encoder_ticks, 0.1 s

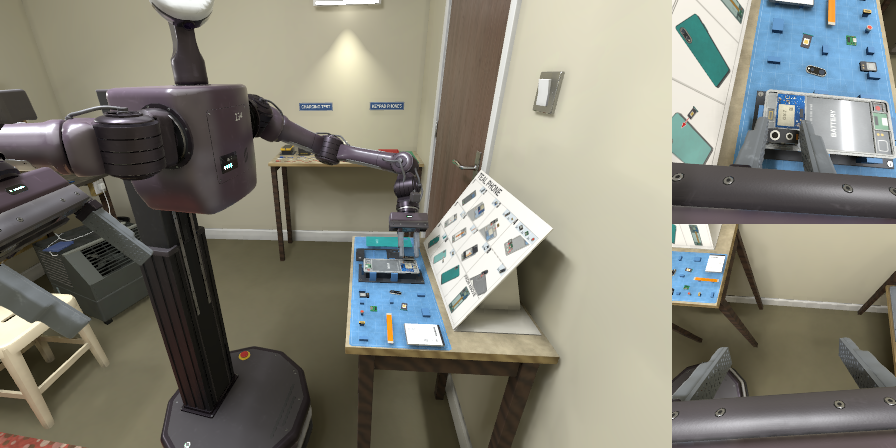R joints 86 142 -58 127 -71 37 -107, 273 -484 352, 61 18 -77, 32 -95 3, 110. L joints 50 44 -54 74 -68 10 -153, 561 156 59, 11 -66 -74, -98 -17 1, 31. Torso joints 730. Base. Camera 559 -687 535, -23 88 -42, 97 24 -2
3024,3667,1388,3494,1243,2473,833,110,2620,2549,1438,2891,1276,2157,310,31,730,0,0,2048

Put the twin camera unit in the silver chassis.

3024,3666,1388,3494,1243,2473,833,110,2617,2542,1431,2877,1282,2159,298,30,730,0,0,2048
